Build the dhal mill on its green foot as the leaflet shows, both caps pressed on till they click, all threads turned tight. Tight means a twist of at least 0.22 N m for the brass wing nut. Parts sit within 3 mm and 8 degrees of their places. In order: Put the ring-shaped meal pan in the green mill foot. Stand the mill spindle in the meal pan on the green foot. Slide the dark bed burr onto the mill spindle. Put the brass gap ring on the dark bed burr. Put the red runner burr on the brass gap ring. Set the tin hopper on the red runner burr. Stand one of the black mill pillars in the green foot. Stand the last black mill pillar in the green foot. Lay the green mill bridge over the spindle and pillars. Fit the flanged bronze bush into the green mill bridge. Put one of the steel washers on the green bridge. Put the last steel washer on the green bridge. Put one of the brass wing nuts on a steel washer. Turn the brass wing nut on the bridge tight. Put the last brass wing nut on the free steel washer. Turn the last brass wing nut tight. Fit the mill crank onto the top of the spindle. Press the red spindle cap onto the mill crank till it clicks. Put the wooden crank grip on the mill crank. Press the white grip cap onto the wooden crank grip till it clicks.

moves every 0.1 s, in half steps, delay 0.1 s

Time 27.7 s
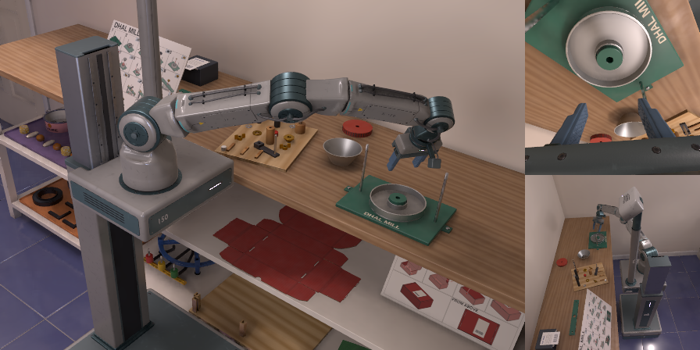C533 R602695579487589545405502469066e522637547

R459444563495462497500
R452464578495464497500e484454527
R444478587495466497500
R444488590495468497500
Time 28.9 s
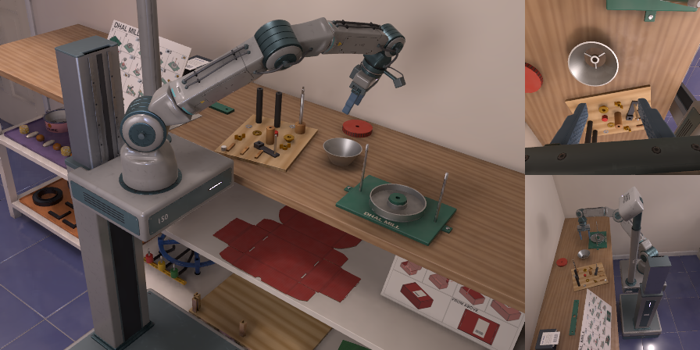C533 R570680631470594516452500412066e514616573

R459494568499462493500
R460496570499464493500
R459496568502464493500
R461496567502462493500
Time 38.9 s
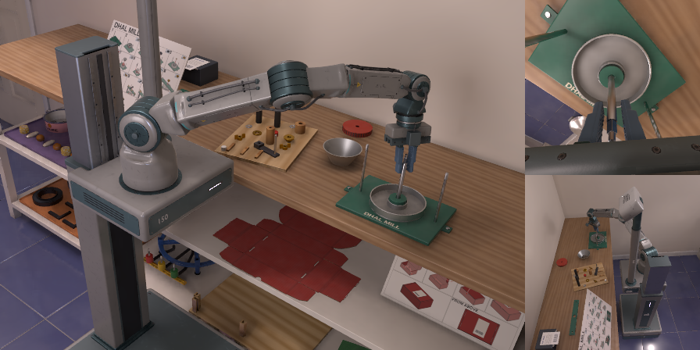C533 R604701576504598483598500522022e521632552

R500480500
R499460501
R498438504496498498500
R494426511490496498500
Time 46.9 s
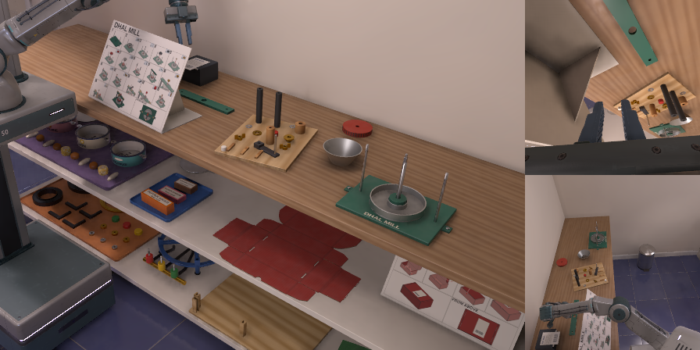C533 R438676738520584449593500536022e370621700

hold
hold
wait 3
Re489488511
Re480480521
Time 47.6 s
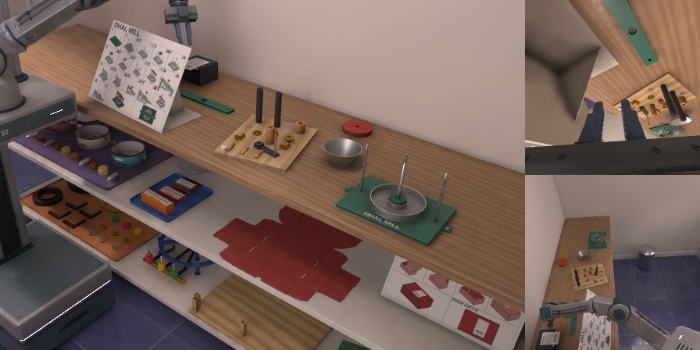C533 R438676738520584449593500536022e370621700

Re476480522
Re478484522
Re478486522
Re478486524
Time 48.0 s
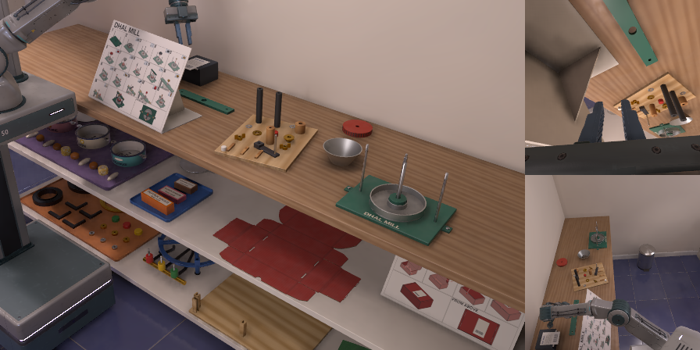C533 R438676738520584449593500536022e366617705

R500498498e480488521
Re489494513
hold
hold
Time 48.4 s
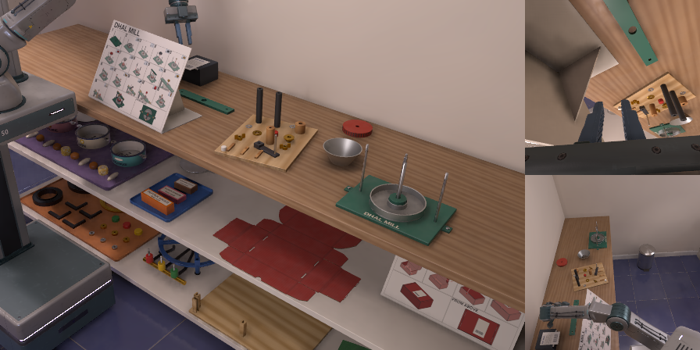C533 R438676738520584449593500536022e362615709

hold
R487508515500496500500
R473518532498494498500
R456530553498490498500
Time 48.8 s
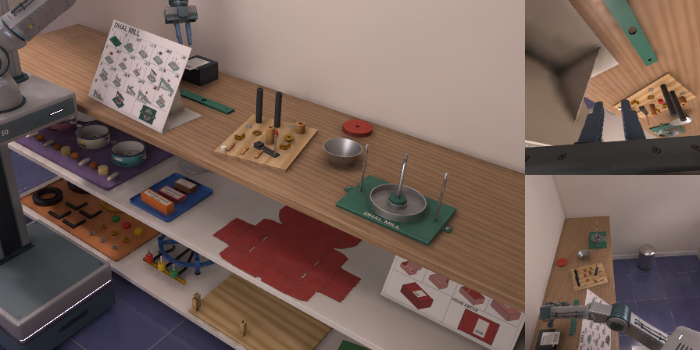C533 R437677739520584449593500537022e362615709

R447538566496486498500
R440542574496482498500
R438546577496482498540
R436546577498484498540
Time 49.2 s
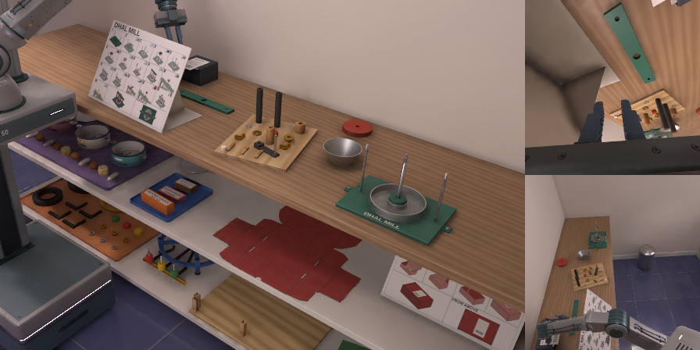C533 R426685752527582450589500546022e357614715

R438546577498484498540
R438544577496484498540
R436546579496482498539
R436546579498482498500
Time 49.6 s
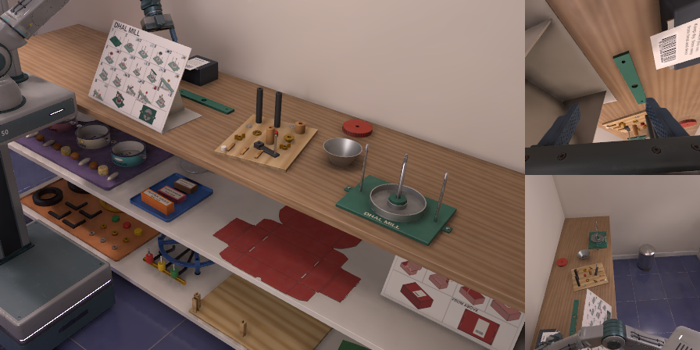C533 R413695769534580451582499557100e352617725

R436546577498484498500
R438546577498486498500
R440548576496486498500
R442550570496486498500
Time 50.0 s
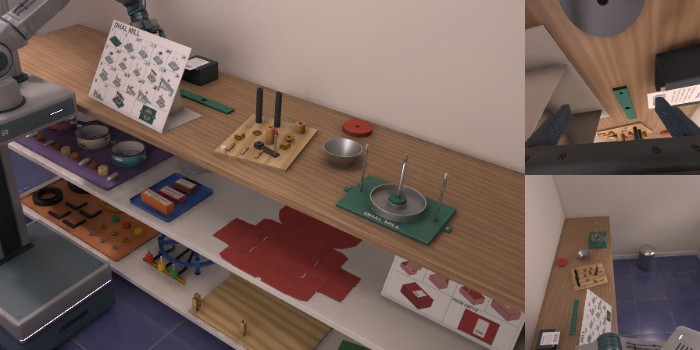C533 R399704786541579454575499566110e346625737

R451550560498486498500
R467544542498486498500
R482534523498488500500
R493520508500492500500
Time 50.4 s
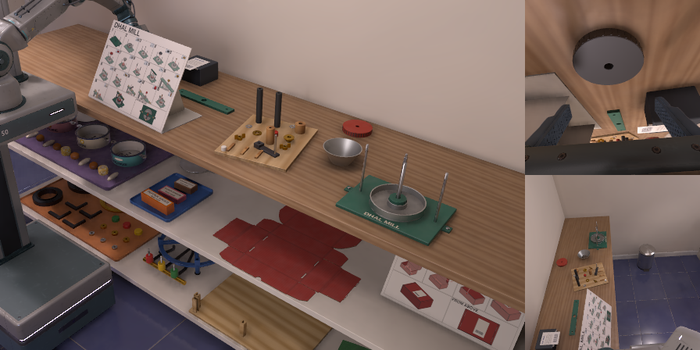C533 R389715799547577457568500574110e340634746

hold
hold
R500498500500500500500
R500502500
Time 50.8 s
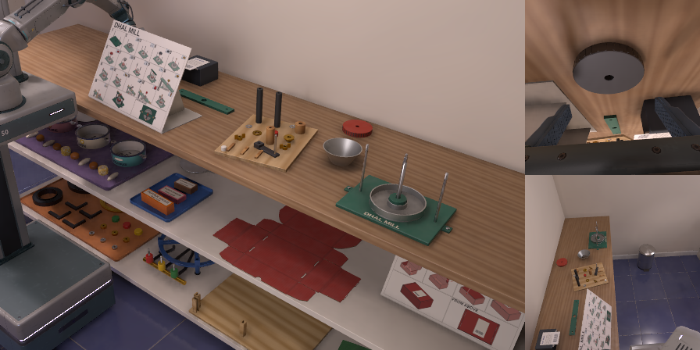C533 R388718800549577458565500576110e340635747

R500516498
R500530496
R500542496
R498546496
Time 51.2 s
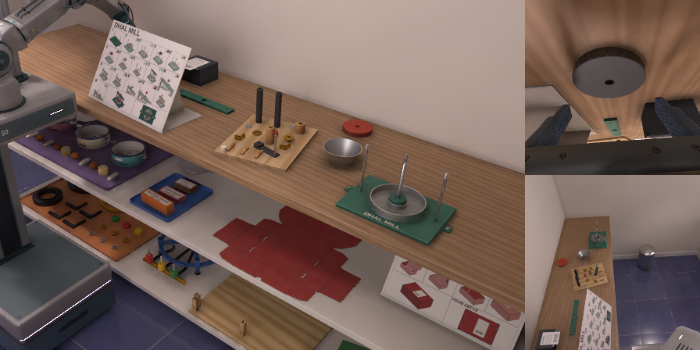C533 R388721799549577458565500576110e340637747

R498540498
R500530500
R500518500
hold
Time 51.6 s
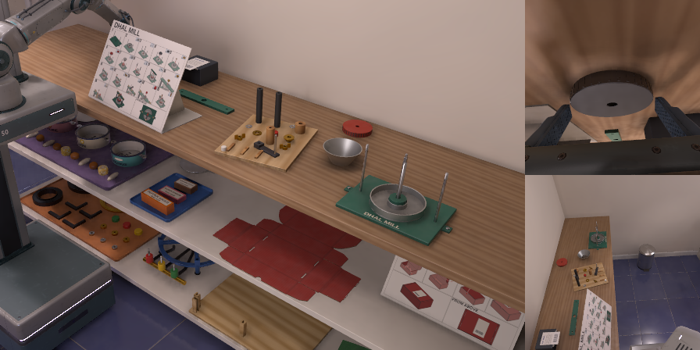C533 R388729799549577458565500576110e341642749

hold
R498498498500500500460
R500500500500500500460
R500500500500500500460
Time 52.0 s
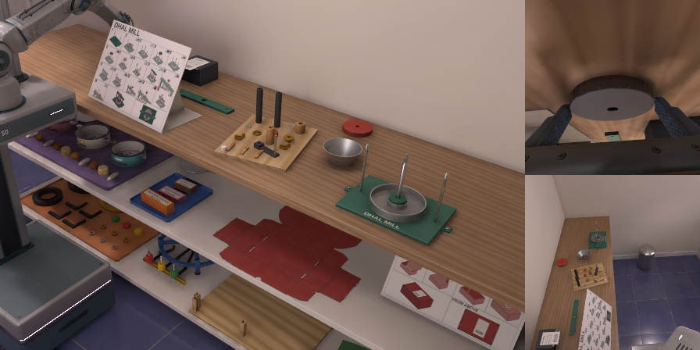C533 R388730799549577458565500576108e341642749

R502500498500500500490
R502500498500500500490
R502500498500500500490
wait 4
R500478498500502500500e507490492
R500452498500504500500
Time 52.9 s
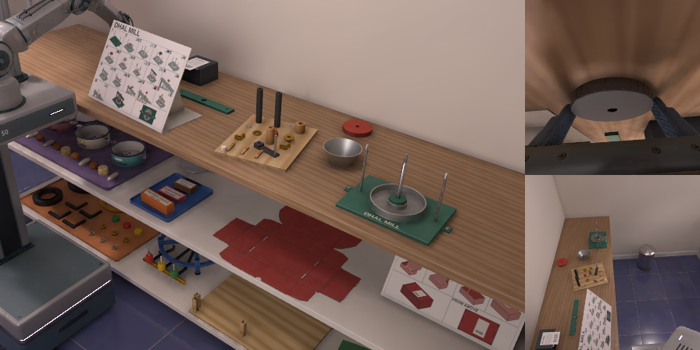C533 R388730799549577458565500576100e340642749

R502416498500506498500
R496392500500508498500
R496382502500510498500
R496382500500512500500
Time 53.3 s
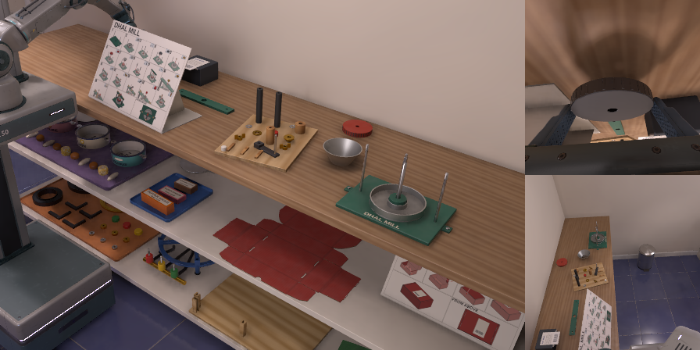C533 R388716799547577457568500573100e341635746

R498384500498512500500
R498382500498510498500
R496384498500510498500
R498384498500512498500
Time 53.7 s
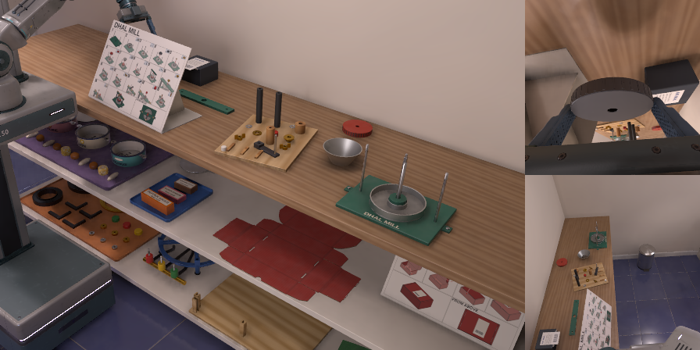C533 R388692799543577452574501567100e338627744

R498384498498512498500
R496386496498510498500
R495386484500512498500
R497392466500514498500
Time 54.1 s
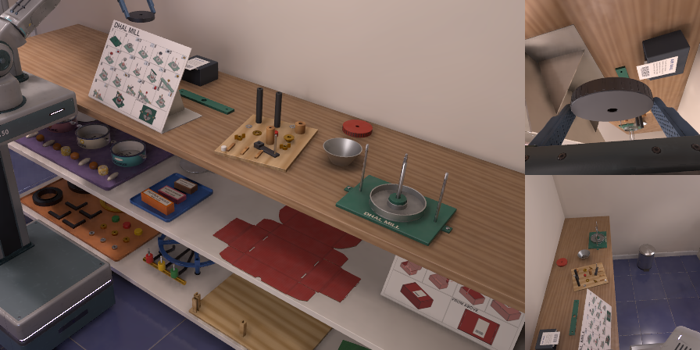C533 R387668798539577449579500561100e334626745

R495414439500514500500
R493438413498514500500e496398427
R492466393500514500500e491386409
R491492387500514500500
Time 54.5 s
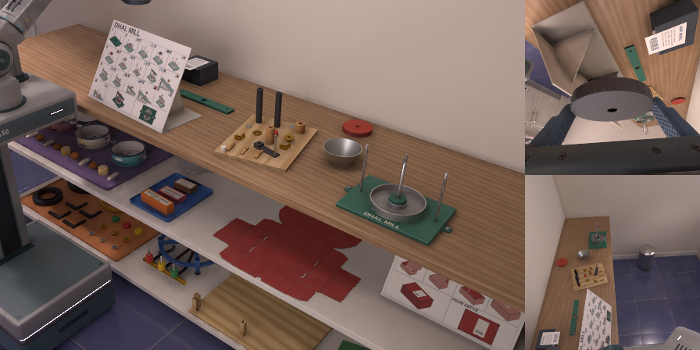C533 R386650787534577445585500553100e334613737

R491508387498512500500
R491512389498512500500
R489512389500512500500
R489512389500512500500
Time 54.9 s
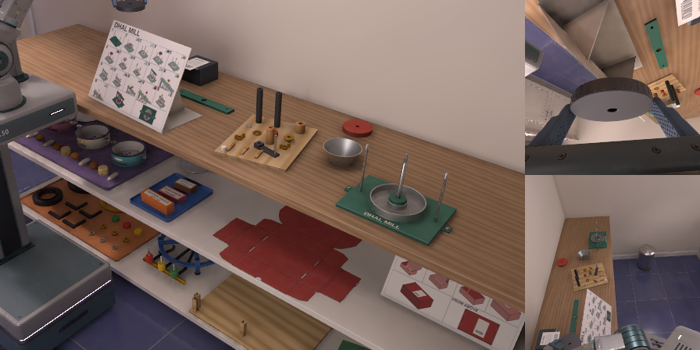C533 R385652762528577443590500544100e331594717

R490512391498510500500
R492510391498510500500
R490512391500512500500
R490512391500512500500
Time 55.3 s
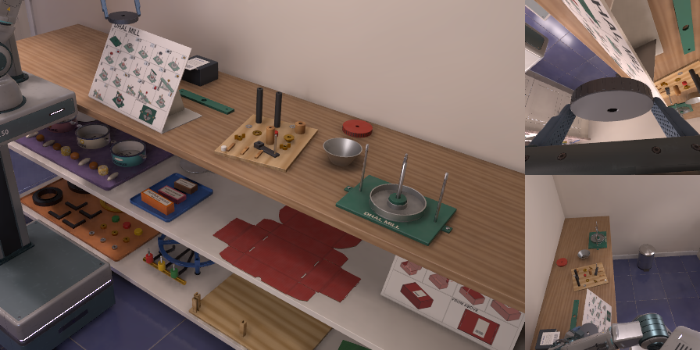C533 R383655739524577441593500537100e325584702

R490512391498510500500
R490510391498510500500
R490510391498512500500
R492512391498512500500
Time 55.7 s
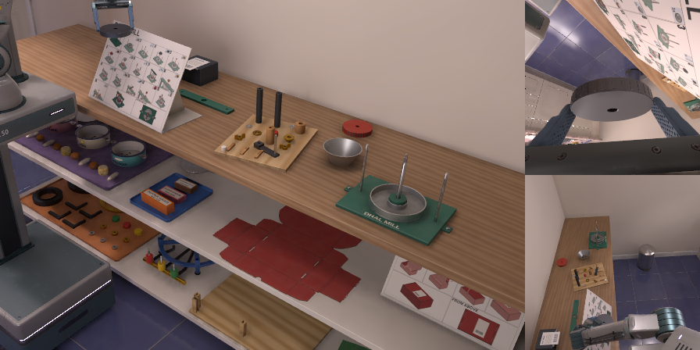C533 R381659715519577439596500529100e318578690

R492514391498510500500
R490516393500510500500
R490526397500512500500
R491540403498514500500
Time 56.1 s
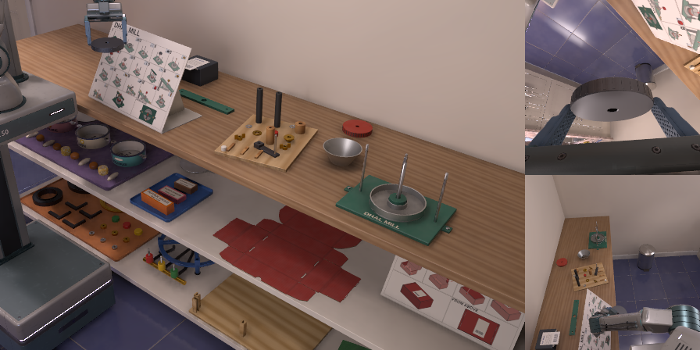C533 R380663691514577438598500521100e311575681

R492562419498514500500
R492580441498514500500
R495588465498512500500
R497586484500510500500
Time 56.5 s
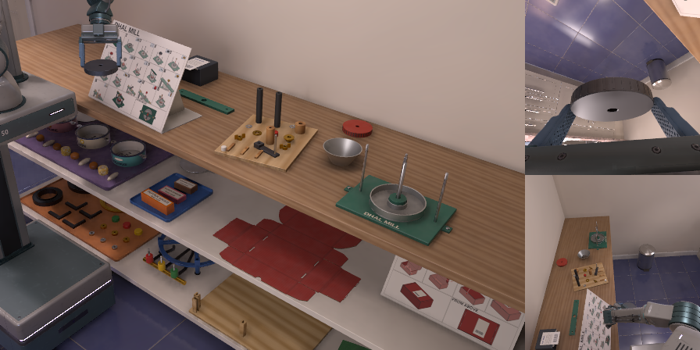C533 R378677673507577436599500511100e314576680

R498568496500508500500
R496544500e538518523
R498518502498502500500e519510517
R498502502e505504508
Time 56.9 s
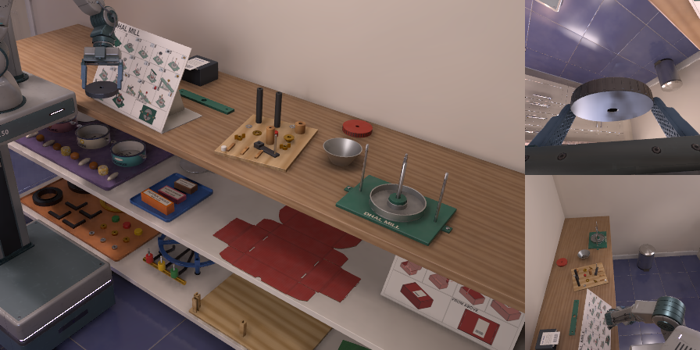C533 R378693671504577436600500505100e326580684

hold
hold
B501500500
B505500500
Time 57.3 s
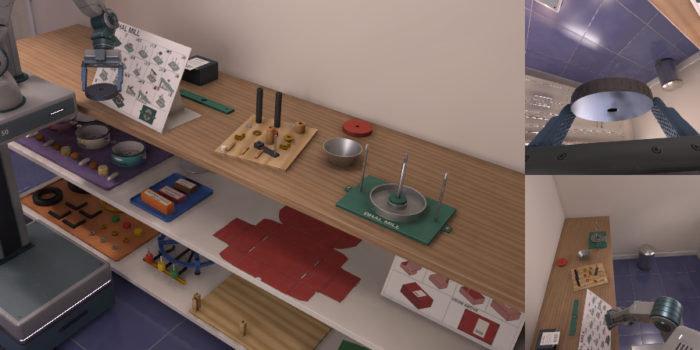C533 R378694671503577436600500505100e327580685

B511500499
B516500498
B521500498
B527500497
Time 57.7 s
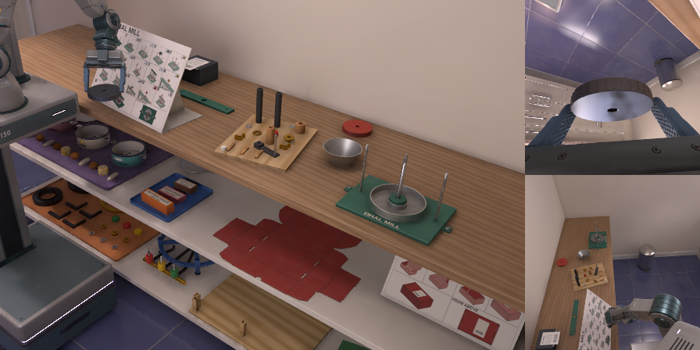C533 R381694668503577436600500505100e330580683

B532500497
B537500496
B541500496
B546500496
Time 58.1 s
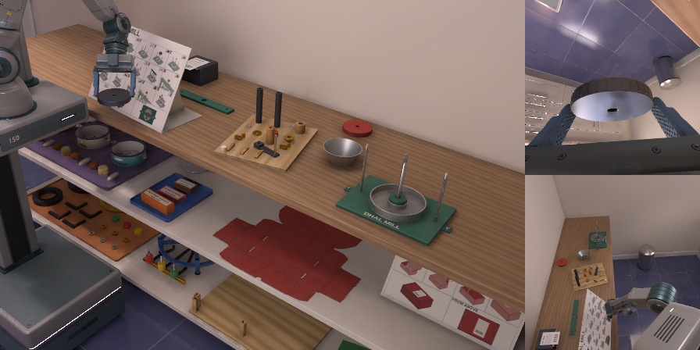C533 R392694660503577436600500504100e340580674

B550500496
B554500495
B558500495
B562499494
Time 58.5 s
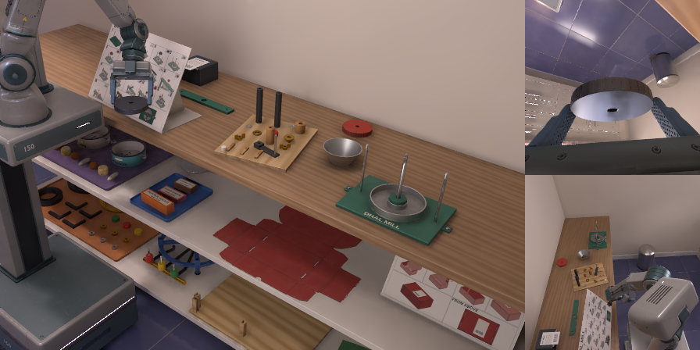C533 R409694646502577436600500503100e357580661

B565499494
B567499495
B569500497
B571500496
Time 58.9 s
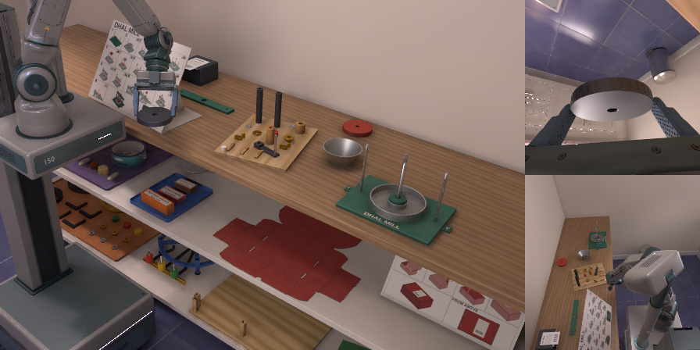C533 R430694627501577436600500501100e379580643

B573500494
B574499493
B575499493
B576499494
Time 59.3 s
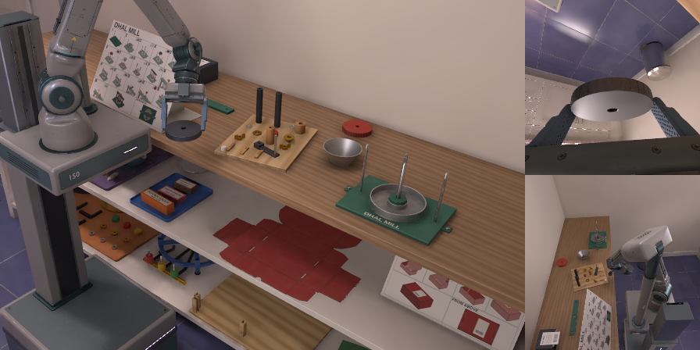C533 R454694606500577436600500499100e404580623

B576500496
B575500495
B574500494
B573499493
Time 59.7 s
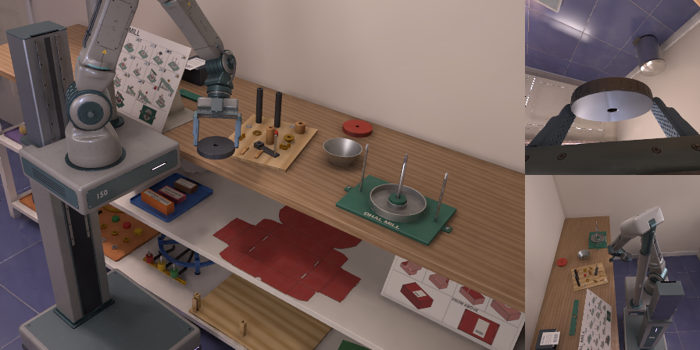C533 R479694584499577436600500498100e429580602

B571499494
B569500495
B567500496
B564500495
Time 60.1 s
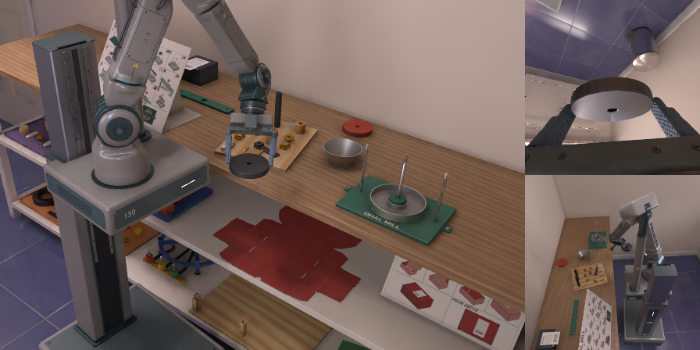C533 R502694562497577436600500496100e452580581

B561500494
B558500495
B554500495
B549500495
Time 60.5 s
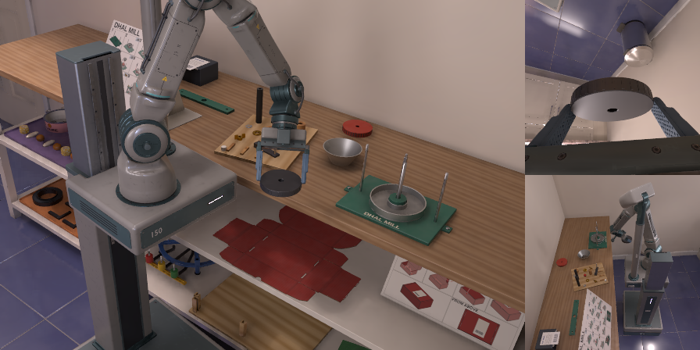C533 R522694543497577436600500495100e472580562

B545500496
B541500496
B537500497
B531500497
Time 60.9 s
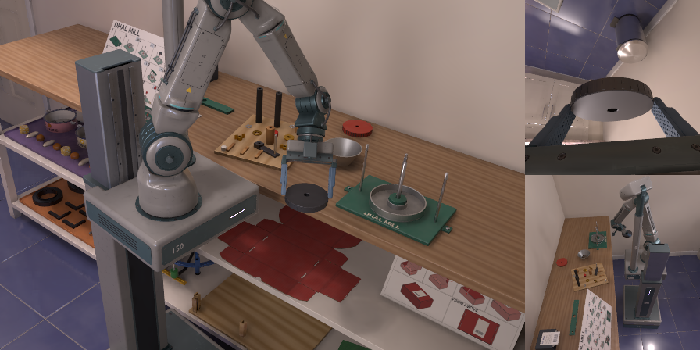C533 R536694528496577436600500493100e487580548

B526500498
B521500498
B516500499
B510500499
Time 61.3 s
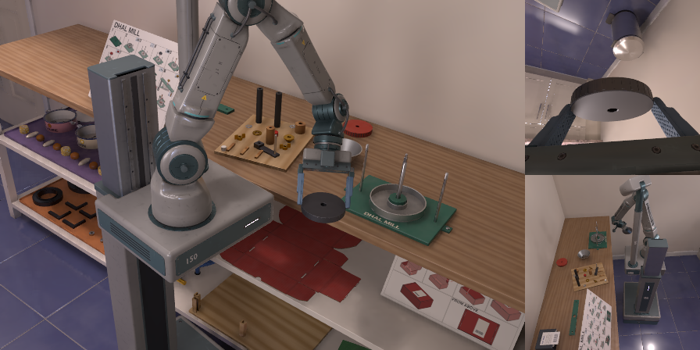C533 R545694520495577436600500493100e495580540

hold
hold
hold
hold
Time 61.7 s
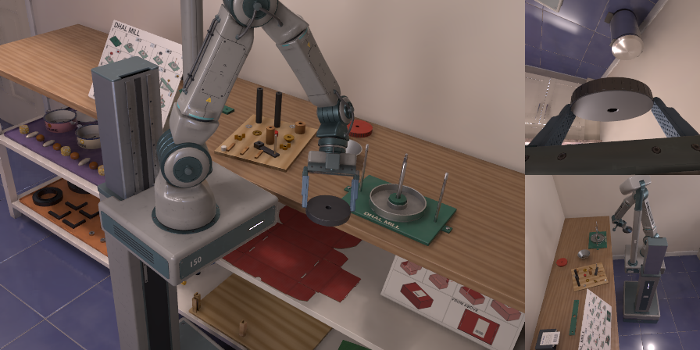C533 R546694518495577436600500492100e497580538

hold
hold
B500500506
B500500514
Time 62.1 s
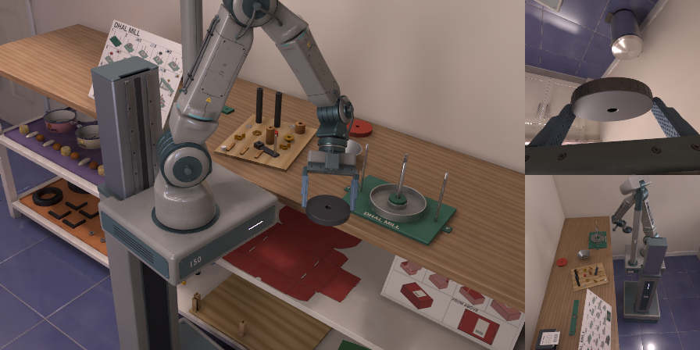C533 R546694518495577436600500492100e497580538

B500500524
B500500533
B500500540
R500496504 B500500547
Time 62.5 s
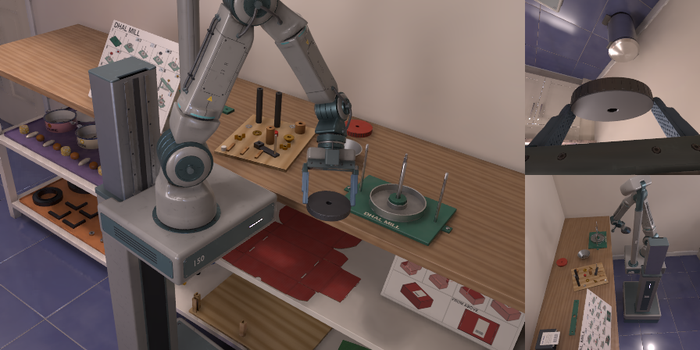C533 R548694523499577436600500498100e497580541

B500500554
B500500560
R498494502 B500500566
B500500571
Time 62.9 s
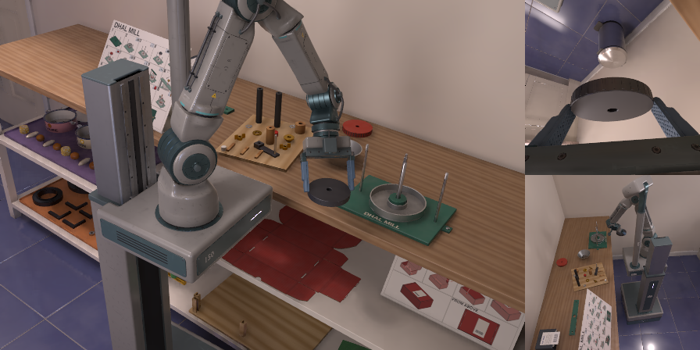C533 R549694539509577437599500514100e496580548

B500500575
B500500579
B500500582
B500500584
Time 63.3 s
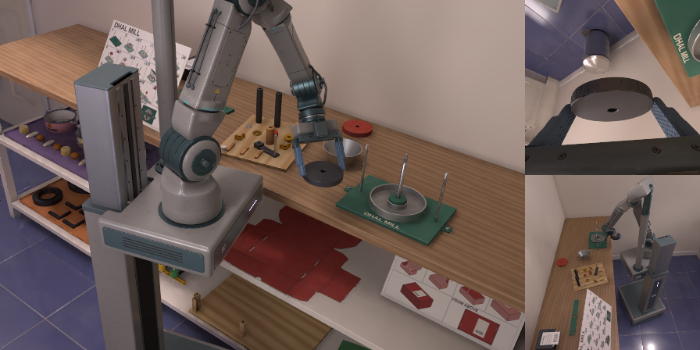C533 R546694560523577440594500535100e493580558

B500500585
B500500585
B500500585
B500500583
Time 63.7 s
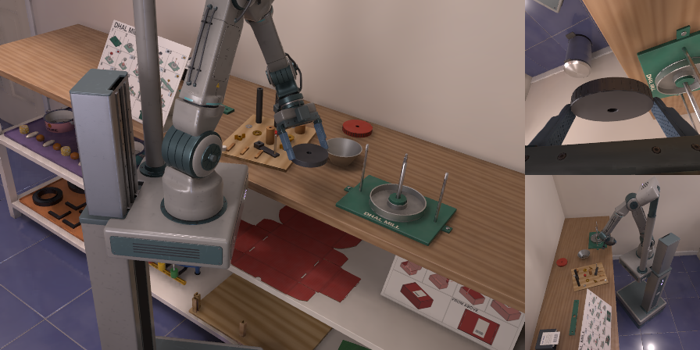C533 R538694583537577448582500557100e487580568

B500500581
B500500577
B500500573
B500500568
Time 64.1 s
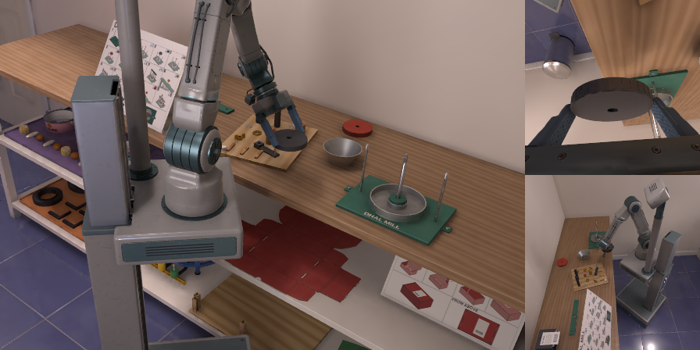C533 R525694603548577458566500575100e479580575

B500500562
B500500556
B500500549
B500500542
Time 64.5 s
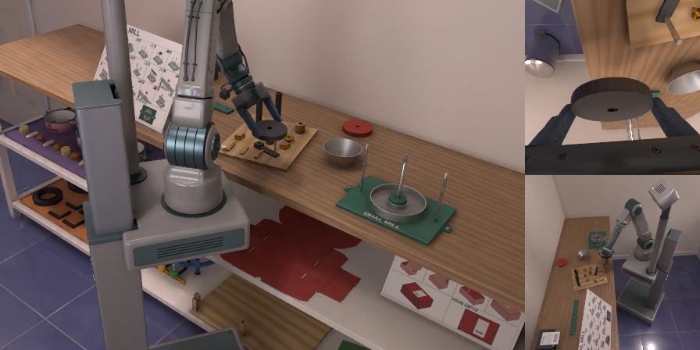C533 R511694615555577468551500586100e471580580

B500500534
B500500526
R501496497 B500500518
B500500509
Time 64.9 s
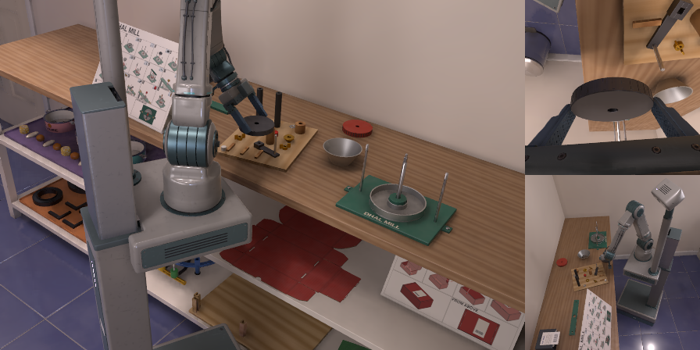C533 R503694621559577474541500591100e467580582

hold
R500494500
hold
hold
hold
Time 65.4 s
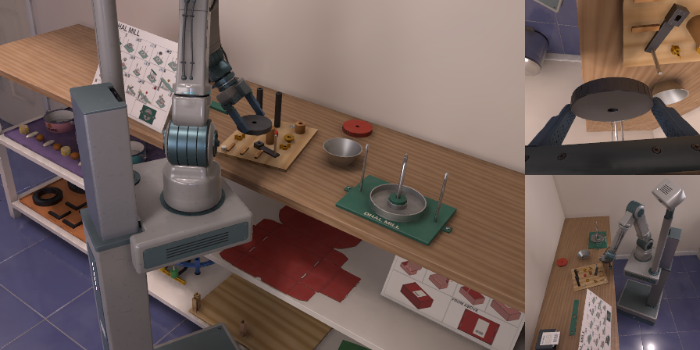C533 R502694622559577475539500592100e466580582

B501500504
B503500515
B507500531
B510500548
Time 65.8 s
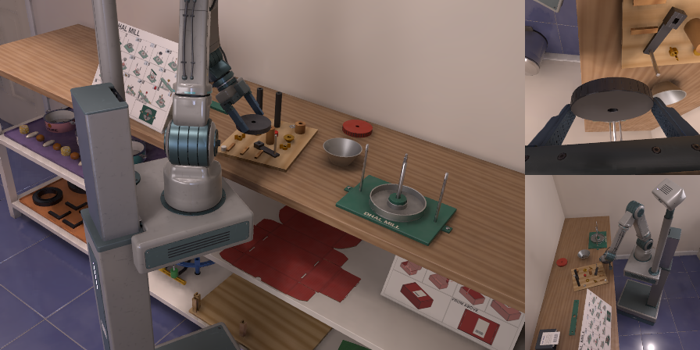C533 R500694624560577476537500593100e466580582

R496496501 B513501560
B515501568
B516501571
B516501571
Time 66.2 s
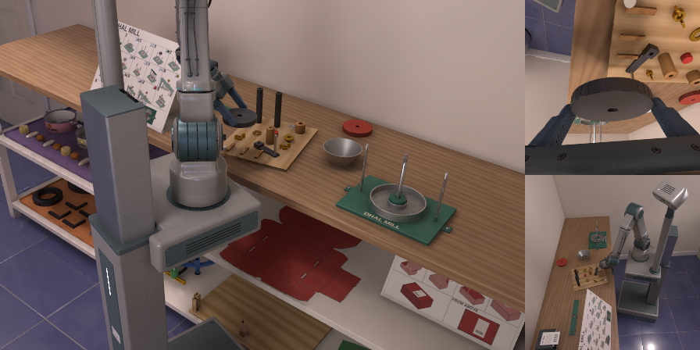C533 R489694634563577487520500598100e463580587

B516501568
B514501561
B511501550
B508500536
